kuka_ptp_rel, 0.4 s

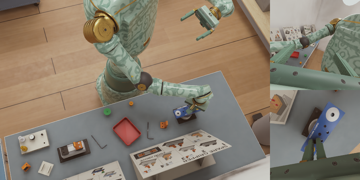R joints 47 2 -35 55 63 -115 -32, 537 -121 961, 0 0 -100, -99 -12 0, 9. L joints 39 40 -32 114 -71 84 -78, 326 65 1300, -37 -93 -7, -93 36 9, 110. Torso joints 496. Base. Camera 487 -726 2288, -18 35 -92, 82 56 5

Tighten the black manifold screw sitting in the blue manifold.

R: PTP_REL {A1 -1.25, A2 -2.46, A3 5.30, A4 -0.40, A5 -4.85, A6 -1.56, A7 43.81}
R: GRIP(0.4)
L: PTP_REL {A1 -0.04, A2 0.01, A3 -0.01, A4 -0.05, A5 0.00, A6 0.03, A7 -0.09}
